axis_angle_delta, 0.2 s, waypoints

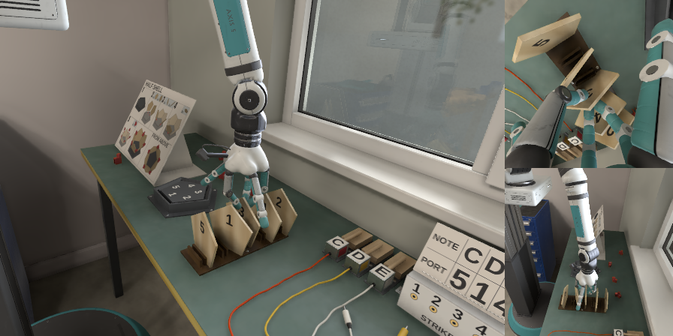R 445 -321 116, 0 0 -100, 100 6 0, 13, tips 0 -15 147, 113 -37 129, 8 12 147, -8 12 147, -113 -37 129. Base. Camera 50 -834 486, 58 71 -40, 79 -60 7

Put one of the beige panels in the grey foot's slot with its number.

position: 0.0 -0.1 0.1; rotation: -0.08 -0.12 0.99 0.6; gripper: 0.0; thumb: 0.0 0.6 0.0; index: 0.0 0.0 0.0; middle: -0.3 -0.5 0.0; ring: 0.3 -0.5 0.0; little: 0.0 0.0 0.0
base: 0.0 0.0 0.0
